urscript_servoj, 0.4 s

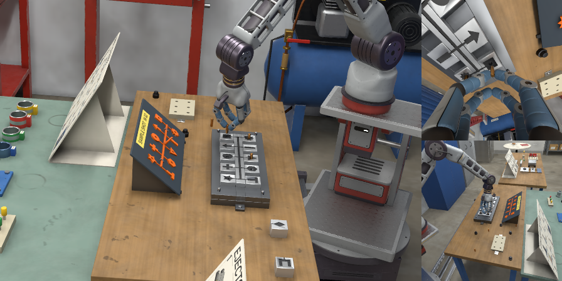R joints 31 38 98 -14 59 75, 709 -316 86, -30 -5 -95, -12 -99 9, 3, tips 18 -8 147, 18 12 146, -18 6 146, -18 -6 146. Torso joints 396. Base. Camera 2455 261 967, -83 -30 -46, -38 92 8
servoj([0.5462, 0.6598, 1.7077, -0.2376, 1.0269, 1.3044])
rq_move(248)
set_thumb([0.018, -0.008, 0.147])
set_index([0.018, 0.012, 0.146])
set_middle([-0.018, 0.006, 0.146])
set_ring([-0.018, -0.006, 0.146])
set_torso([0.396])
set_base([0.000, 0.000, 0.0000])

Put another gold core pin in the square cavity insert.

servoj([0.5432, 0.6681, 1.7040, -0.2360, 1.0196, 1.3083])
rq_move(255)
set_thumb([0.018, -0.002, 0.145])
set_index([0.018, 0.004, 0.144])
set_middle([-0.018, 0.001, 0.144])
set_ring([-0.018, -0.001, 0.143])
set_base([0.000, 0.000, 0.0002])
